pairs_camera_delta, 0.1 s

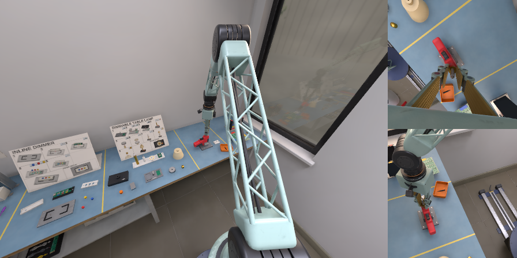R 115 26 1153, 0 81 59, 24 -58 78, 25. Camera 866, 0 -81 -59

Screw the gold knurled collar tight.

position x=+0 y=+0 z=+0 rotation rx=+0.0 ry=+17.3 rz=+12.7 grip=-25
